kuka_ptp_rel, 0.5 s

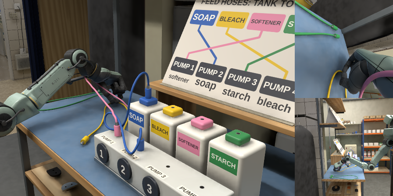R joints -68 31 89 -12 -72 -28, 398 643 12, 51 1 -86, 9 99 6, 0, tips 22 48 130, 25 63 131, 8 54 76, -14 52 67. Torso joints 546. Base. Camera 904 -453 443, -31 89 -32, 94 33 0

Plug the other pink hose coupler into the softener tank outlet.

PTP_REL {A1 -0.51, A2 -7.62, A3 12.63, A4 16.89, A5 -4.00, A6 -19.00}
